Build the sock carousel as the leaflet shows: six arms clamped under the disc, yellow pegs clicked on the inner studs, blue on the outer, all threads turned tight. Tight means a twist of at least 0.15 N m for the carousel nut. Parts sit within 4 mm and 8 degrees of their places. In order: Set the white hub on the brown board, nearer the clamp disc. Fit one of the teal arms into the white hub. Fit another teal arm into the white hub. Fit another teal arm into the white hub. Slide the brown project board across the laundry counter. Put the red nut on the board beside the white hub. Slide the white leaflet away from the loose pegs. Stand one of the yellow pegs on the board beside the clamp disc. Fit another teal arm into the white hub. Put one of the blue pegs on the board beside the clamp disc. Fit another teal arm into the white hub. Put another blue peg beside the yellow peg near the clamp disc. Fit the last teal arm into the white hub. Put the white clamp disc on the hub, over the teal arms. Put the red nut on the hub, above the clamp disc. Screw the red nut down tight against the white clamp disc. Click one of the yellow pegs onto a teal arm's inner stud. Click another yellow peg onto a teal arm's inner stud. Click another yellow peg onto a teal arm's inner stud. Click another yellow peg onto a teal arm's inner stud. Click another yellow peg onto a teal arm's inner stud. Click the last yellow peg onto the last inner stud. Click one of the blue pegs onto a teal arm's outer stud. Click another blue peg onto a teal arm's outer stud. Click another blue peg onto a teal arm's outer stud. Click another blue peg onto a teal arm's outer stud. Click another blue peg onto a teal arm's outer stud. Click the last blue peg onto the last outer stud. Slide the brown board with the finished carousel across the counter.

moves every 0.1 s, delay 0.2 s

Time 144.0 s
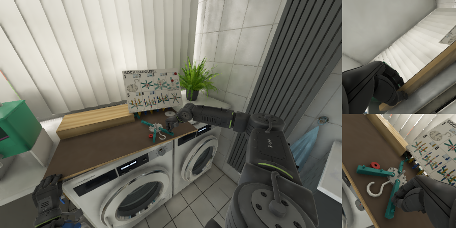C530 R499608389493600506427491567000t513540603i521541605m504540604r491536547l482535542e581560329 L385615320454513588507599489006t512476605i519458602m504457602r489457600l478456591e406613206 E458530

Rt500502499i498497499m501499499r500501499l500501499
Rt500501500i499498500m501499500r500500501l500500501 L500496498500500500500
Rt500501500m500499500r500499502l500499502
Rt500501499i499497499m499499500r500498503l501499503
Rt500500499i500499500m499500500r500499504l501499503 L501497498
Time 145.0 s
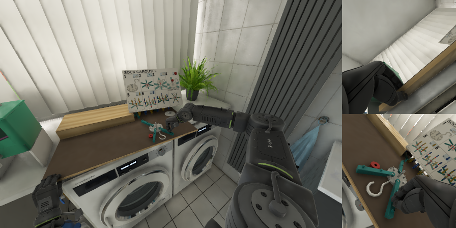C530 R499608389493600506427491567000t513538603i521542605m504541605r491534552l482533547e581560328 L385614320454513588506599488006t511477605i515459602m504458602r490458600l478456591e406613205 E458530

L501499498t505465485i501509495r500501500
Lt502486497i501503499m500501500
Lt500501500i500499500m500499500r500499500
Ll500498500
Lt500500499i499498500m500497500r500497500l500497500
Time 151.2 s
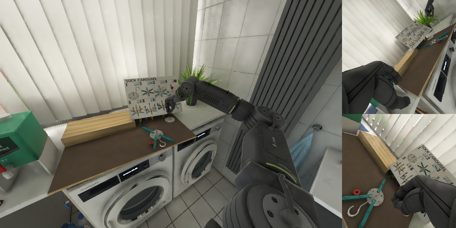C530 R499576390493600506427491567000t513537603i521542605m504541605r491534551l482533546e578556330 L381585276502591542496542409036t512485604i517437605m504437605r489436602l477434592e397605185 E458530

R501472499e499473501 L501472499e500473501
R501473499e499473500 L501473499e500473501
R500474498e499473500 L500473499e500473501
R500476498e500473500 L500476498e501475500
R500481499e500476500 L500482498e503479499
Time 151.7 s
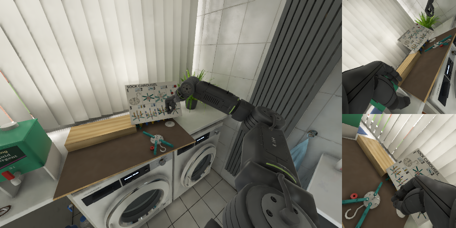C530 R499576390493600506427491567000t513537603i521542605m504541605r491534551l482533546e578556330 L381585277502591542496542409036t512485604i517437605m504437605r489436602l477434592e397605185 E458530

R500488499 L500489498
hold
hold
hold
hold
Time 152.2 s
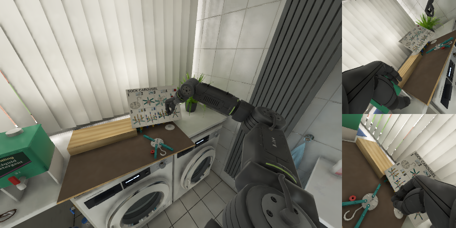C530 R499578390493600506427491568000t513537603i521542605m504541605r491534551l482533546e578555330 L381587276502591542496542409036t512485604i517437605m504437605r489436602l477434592e398605185 E458530

L501499499 B505499496
B513497490
B523495483
B531494477
B539492472
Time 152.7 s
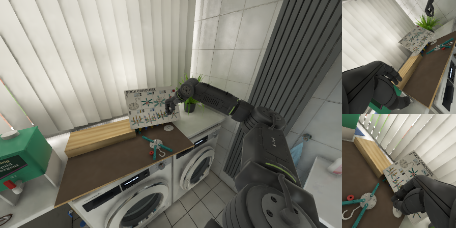C530 R498577390493600506427491567000t513537603i521542605m504541605r491534551l482533546e577555331 L380587277502591542496543410036t512485604i517437605m504437605r489436602l477434592e398605185 E458530

B545490467
B549489463
B552489461
B554488460
B554488460
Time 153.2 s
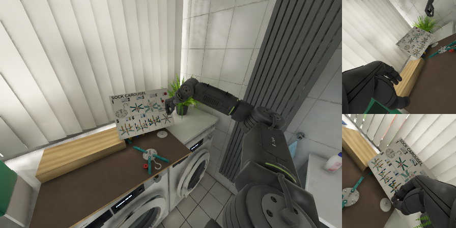C530 R499578390493600506427491567000t513537603i521542605m504541605r491534551l482533546e578555329 L381587277502591542496542409036t512485604i517437605m504437605r489436602l477434592e400605181 E458530

B552489462
B549490464
B544490468
B537492473
B529494479
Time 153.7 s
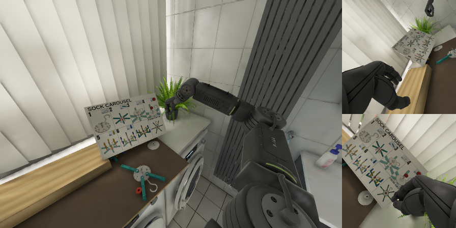C530 R499578389493600506427491568000t513537603i521542605m504541605r491534551l482533546e579555328 L381587276502591542496542409036t512485604i517437605m504437605r489436602l477434592e400605180 E458530

B520496484
B511498491
hold
hold
hold
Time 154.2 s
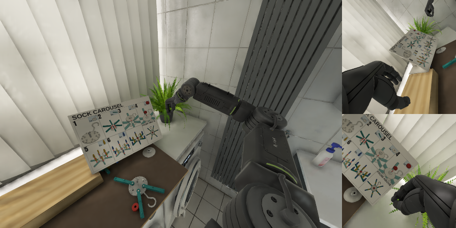C530 R499578389493600506427491568000t513537603i521542605m504541605r491534551l482533546e579555329 L381587276502591542496542409036t512485604i517437605m504437605r489436602l477434592e399605183 E458530

hold
hold
hold
hold
hold
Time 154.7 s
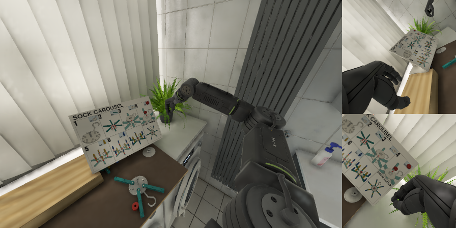C530 R499578390493600506427491567000t513537603i521542605m504541605r491534551l482533546e578555330 L381587277502591542496542409036t512485604i517437605m504437605r489436602l477434592e398605185 E458530

hold
hold
hold
B501497496
B504487483
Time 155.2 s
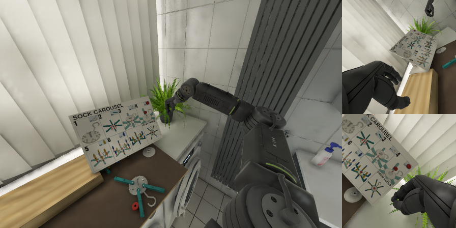C530 R499577390493600506427491567000t513537603i521542605m504541605r491534551l482533546e578555330 L381587277502591542496542409036t512485604i517437605m504437605r489436602l477434592e398605185 E458530

B507473465
B508462452
B509459448
B508465455
B506477470
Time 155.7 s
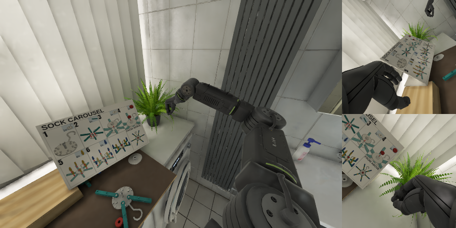C530 R499577390494600506427491568000t513537603i521542605m504541605r491534551l482533546e576555330 L382587277503591542496542409036t512485604i517437605m504437605r489436602l477434592e399605182 E458530

hold
hold
hold
hold
hold
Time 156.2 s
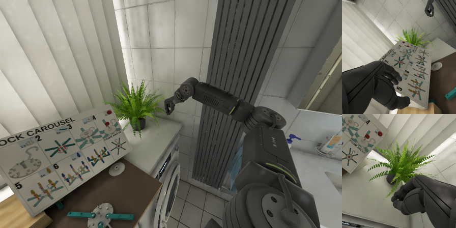C530 R498577389493600506427491567000t513537603i521542605m504541605r491534551l482533546e579555331 L380587276502591542496542410036t512485604i517437605m504437605r489436602l477434592e398605184 E458530

hold
hold
hold
hold
hold
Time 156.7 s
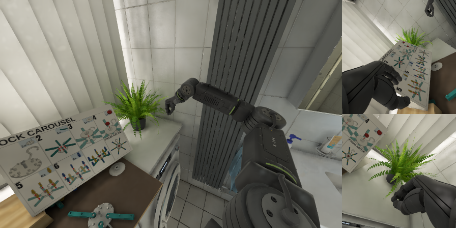C530 R499578389493600506427491568000t513537603i521542605m504541605r491534551l482533546e578555330 L381587276502591542496542409036t512485604i517437605m504437605r489436602l477434592e398605184 E458530

hold
hold
hold
hold
E510505
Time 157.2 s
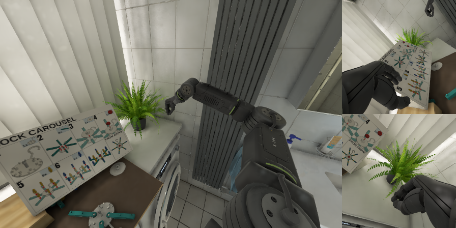C530 R499578389493600506427491567000t513537603i521542605m504541605r491534551l482533546e578555330 L381587277502591542496542409036t512485604i517437605m504437605r489436602l477434592e398605184 E458530

E535516
E569531
E601545
E624556
E634560
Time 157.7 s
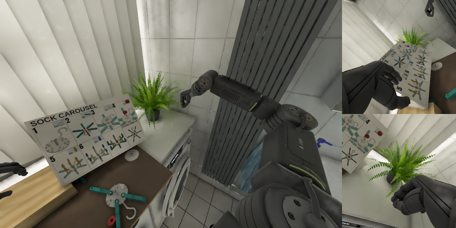C535 R528576388494600507440491580000t513537603i521542605m504541605r491534551l482533546e596553315 L392585298510591541480542412036t512485604i517437605m504437605r489436602l477434592e392603204 E468534

E630559
E611550
E580536
hold
hold
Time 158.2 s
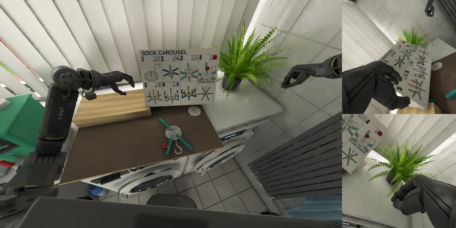C552 R622569339500600509503491600000t513537603i521542605m504541605r491534551l482533546e629547240 L459579354533591526429542444036t512485604i517437605m504437605r489436602l477434592e401597281 E507552

hold
hold
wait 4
L502497499501502499500
L508493498502504497500e501497504
L517486496503508494500e501493508
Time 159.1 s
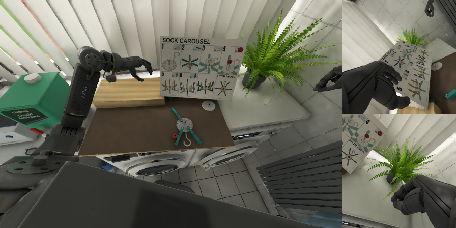C555 R633568326501600509513491599000t513537603i521542605m504541605r491534551l482533546e629546227 L473578358536591522423542452036t512485604i517437605m504437605r489436602l477434592e407596292 E513554

L525479494505512491500e500490510
L532470492507516487500e501486514
L538463490507518483500e501483516
L541455489507519478500e501479518
L541448489507519475500e501475519
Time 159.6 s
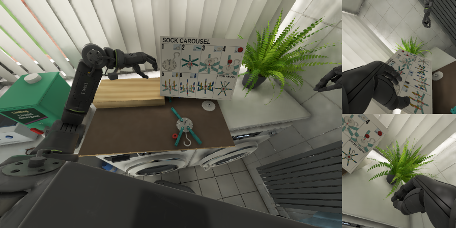C555 R633568326501600509513491599000t513537603i521542605m504541605r491534551l482533546e629546227 L480572357546586522422551464036t512485604i517437605m504437605r489436602l477434592e407593295 E513554

L538441491506517471500e501471520
L533436497503512469500e500468520
L526433505499507467500e499465519
L518432517495500467500e499462518
L509436530491492468500e497458515
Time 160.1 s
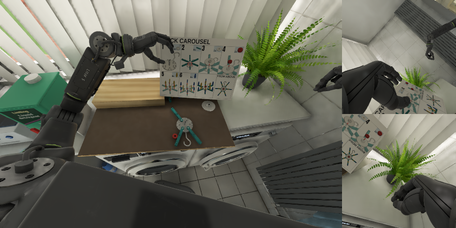C555 R633569326501600509513491599000t513537603i521542605m504541605r491534551l482533546e629546227 L498550353576564513438577487036t512485604i517437605m504437605r489436602l477434592e407582303 E513554

L501443544485485471500e498458513
L493455554479479475500e498459510
L487470561473476480500e499461508
L483486562468475484500
L481500560464476489500e498458503
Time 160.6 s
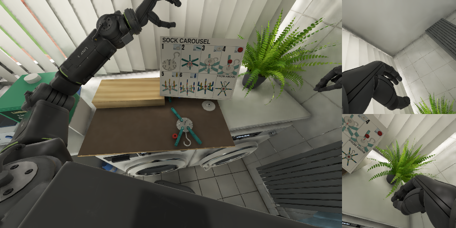C555 R633568326501600509513491599000t513537603i521542605m504541605r491534551l482533546e629546227 L503524366595529515476593471036t512485604i517437605m504437605r489436602l477434592e406565309 E513554

L481513554461478492500e499463503
Re500501502 L480525547458479496500e500464501
L479535538456481499500e501467500
L477541530455483501500
L474544521456485502500
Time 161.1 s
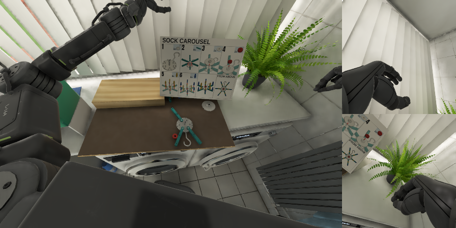C555 R633569326501600509513491599000t513537603i521542605m504541605r491534551l482533546e629546227 L497524390591525532506568427036t512485604i517437605m504437605r489436602l477434592e406550310 E513554

L472543512457486503500e500468495
L471541503459488503500e499471494
L471536496462490503500e499473493
L473531490464492502500e499476493
L475525486468494501500e500478494
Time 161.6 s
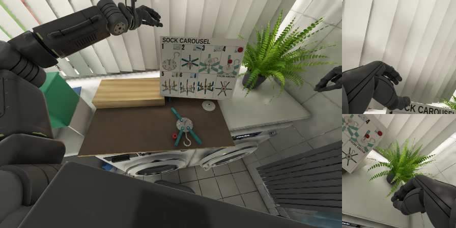C555 R633568326501600509513491599000t513537603i521542605m504541605r491534551l482533546e629546227 L487542399584546528524515404036t512485604i517437605m504437605r489436602l477434592e405537309 E513554

L478519484471495499500e500480494
L481514483475497499500e500483494
L485510484479498498500e500486495
L488506485483499498500e501489497
L491504488487499498500e501492498
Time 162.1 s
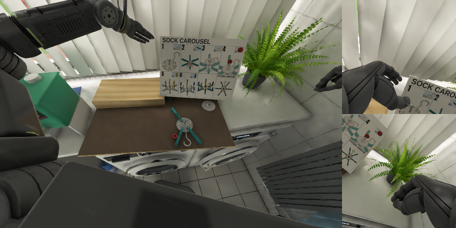C555 R633568326501600509513491599000t513537603i521542605m504541605r491534551l482533546e630546227 L477553394582555513533472410036t512485604i517437605m504437605r489436602l477434592e404529305 E513554

L494502491491499499500e501494498
hold
Rt501502500 L498499497
L498499498499500500500
hold
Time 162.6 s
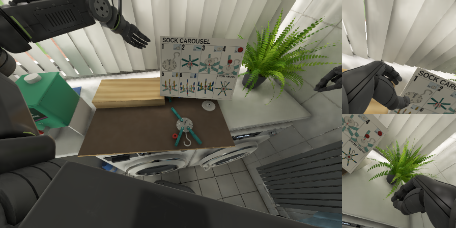C555 R633568326501600509513491599000t513537603i521542605m504541605r491534551l482533546e630546227 L474555389584555504533456417036t512485604i517437605m504437605r489436602l477434592e403525304 E513554

L499500499
hold
Rt500502499 L500505501
L504527512
L508548521
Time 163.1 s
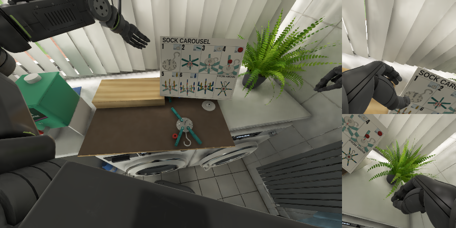C555 R633568326501600509513491599000t513538603i521542605m504541605r491534551l482533546e630546227 L474555389584555504533455417036t512485604i517437605m504437605r489436602l477434592e403525304 E513554

L516555523
L520548518
L516530510e518508514
L509515503e511503508
hold
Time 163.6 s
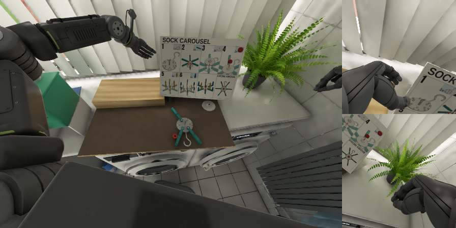C555 R633569326501600509513491599000t513538603i521542605m504541605r491534551l482533546e629546226 L479572397584555503533455417036t512485604i517437605m504437605r489436602l477434592e409531310 E513554

hold
hold
L500500500
L505502500
Rt500501499i500499500 L511504499
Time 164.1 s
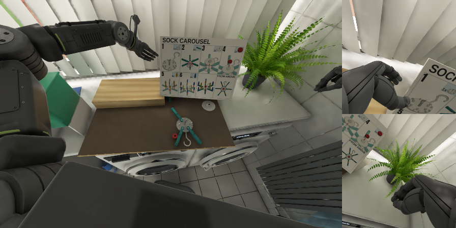C555 R633568326501600509513491599000t513538603i521542605m504541605r491534551l482533546e630546227 L480575398584555504533455417036t512485604i517437605m504437605r489436602l477434592e411532312 E513554

L515506498
L517507498
Ri499498499 L518507499
L517507499
Rt500502500 L512505499
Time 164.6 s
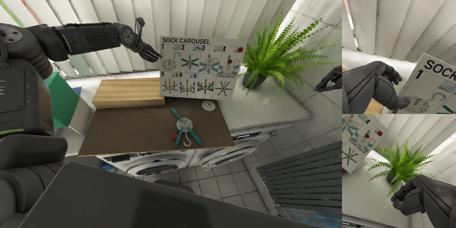C555 R633569326501600509513491599000t513537602i521542606m504541605r491534551l482533546e629546227 L485577398583555504533455417036t512485604i517437605m504437605r489436602l477434592e414532313 E513554

hold
hold
Lt500497500i501502501m500503500r500503500l500503500
Lt500495500i501504501m500505500r500505500l500505500
Lt500495500i500504500m500505500r500505500l500505500
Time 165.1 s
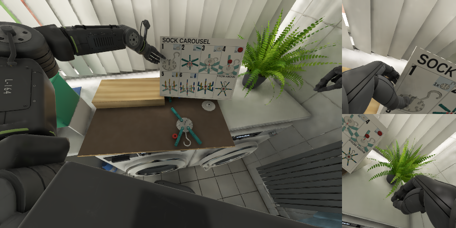C555 R632569326501600509513491599000t513538603i521543605m504541605r491534551l482533546e629546227 L489578398584555504533455417036t512485604i517437605m504437605r489436602l477434592e417532315 E513554

Lt500496500i500506500m500505500r500505500l500505500
Lt500496500i500506500m500505500r500505500l500505500
Lt500496500i500505500m500505500r500505500l500505500
Lt500496500i500506500m500505500r500505500l500505500
Lt500496500i500506500m500505500r500505500l500505500
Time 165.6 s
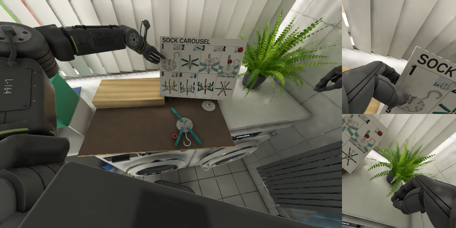C555 R633569326501600509513491599000t513538603i521543605m504541605r491534551l482533546e629546227 L489579398584555504533455417022t513479604i518444606m504445605r489444602l477442592e417532315 E513554

Lt500496500i500506500m500505500r500505500l500505500
Lt500495500i500506500m499505500r500505500l500505500
Lt500495500i500506500m499505500r500505500l500505500
Lt500495500i500506500m500505500r500505500l500505500
Lt500499499m500501499r500501500l500506500
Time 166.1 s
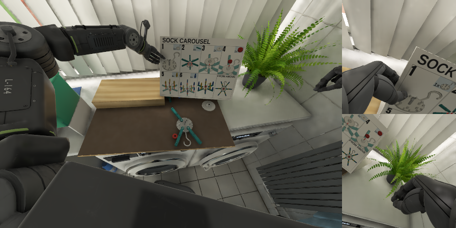C555 R633569326501600509513491599000t513538603i521543605m504541605r491534551l482533546e629546227 L489578398584555504533455417007t513472605i518453606m503452606r489451602l477450592e417532315 E513554

Lt501492497i499505498m500501499r500503499l500506500
Lt502483494i499507496m500503498r501503499
Lt503477491i499509495m501504498r501504499
Li499507496
Lt503477491i499509496m500504499l500502500
